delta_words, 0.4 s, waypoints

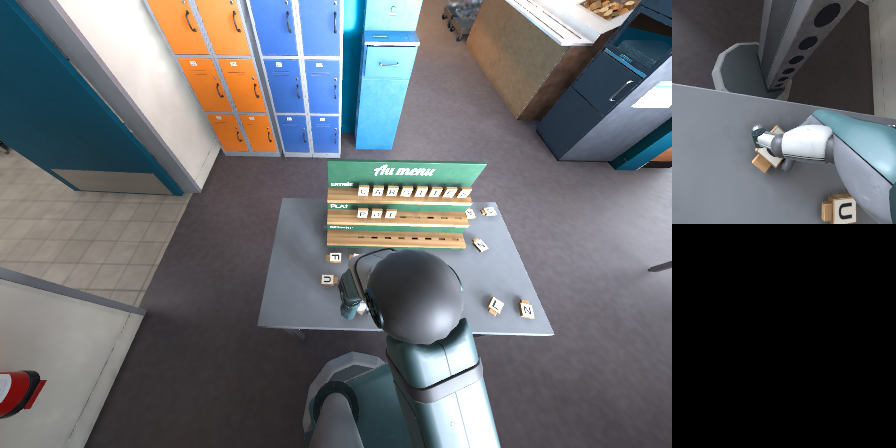R 78 820 195, 37 80 47, -49 60 -63, 0, tips 67 51 107, 20 42 64, 5 41 112. Base. Head 70 58. Camera 828, 0 84 54, 100 0 0

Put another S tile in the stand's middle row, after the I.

R down 2 near 1 tipaway 0t500500500i501500500m500503502 B500500500 E500500
